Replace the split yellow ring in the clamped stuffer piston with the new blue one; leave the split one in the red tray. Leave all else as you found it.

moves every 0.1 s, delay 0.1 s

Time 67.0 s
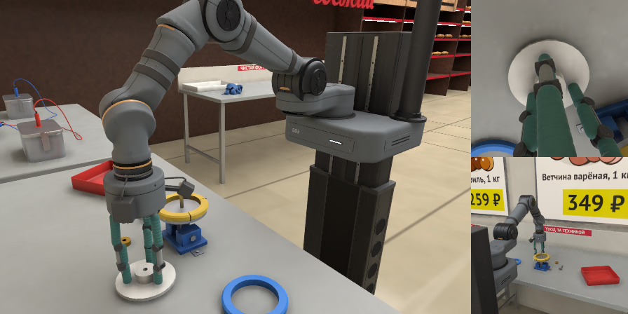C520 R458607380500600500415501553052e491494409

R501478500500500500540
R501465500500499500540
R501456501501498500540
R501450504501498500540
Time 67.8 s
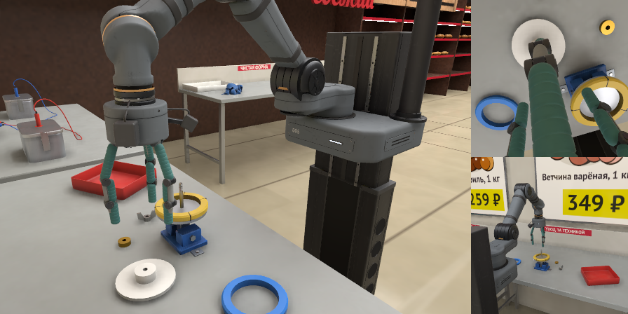C520 R461575386499600499413500549096e500476419

R516486545501496499500
R518498546501496499500
R517508546501497499500
R513521538501498499500
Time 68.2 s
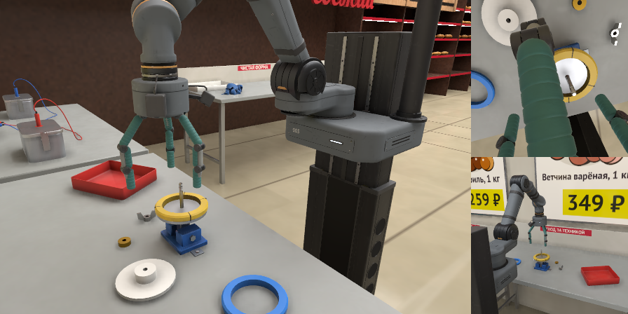C520 R468571405499600499410500544128e508465431

R509530526501498500500
R505530513501498500500
R503524505501498499500
R501512502
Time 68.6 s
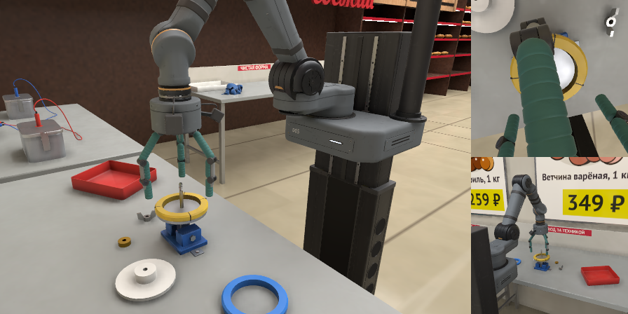C520 R472583415500600500409500541128e507464435

R500503501
hold
hold
R500509499
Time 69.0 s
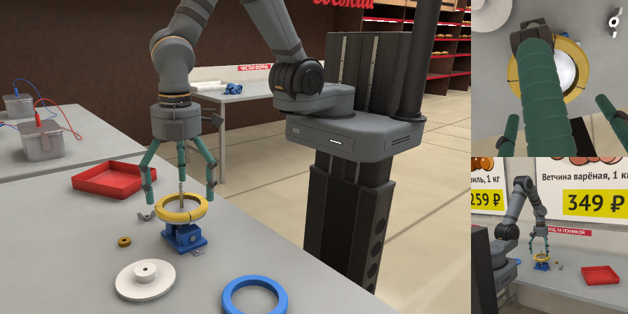C520 R472584415500600500409500540128e505466434

R500517499
R500518499
R500514500499500501500
R500507500
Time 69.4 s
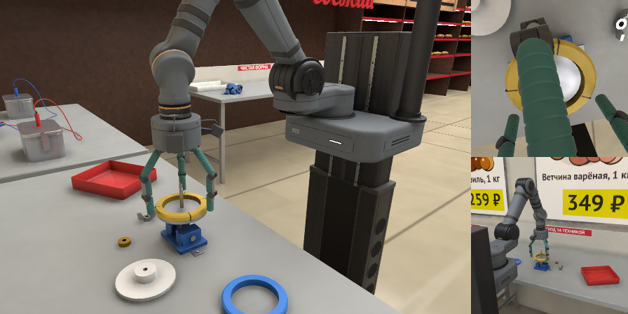C520 R472591415500600500409500540128e501468431

hold
R500500500
R500500500500500500485
hold
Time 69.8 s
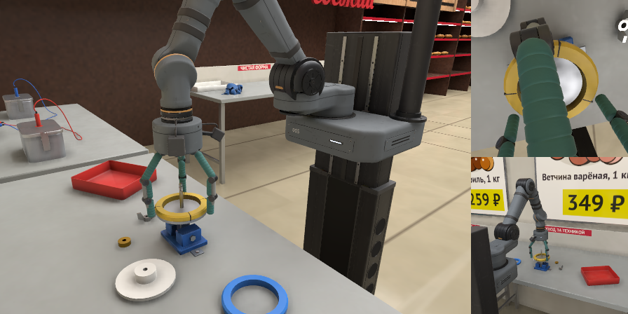C520 R472592415500600500409500540128e501469431

hold
hold
hold
hold
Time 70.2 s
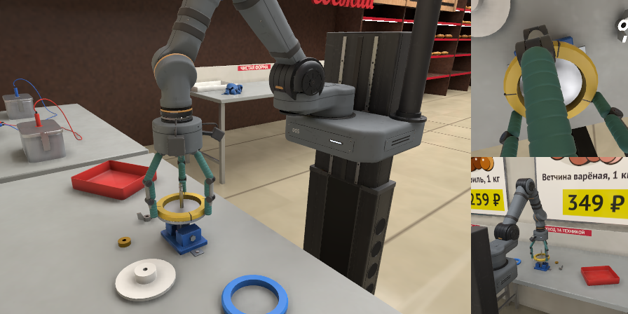C520 R472592415500600500409500540116e501469431

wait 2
R500494500
R500486500
R500474500
R498464502
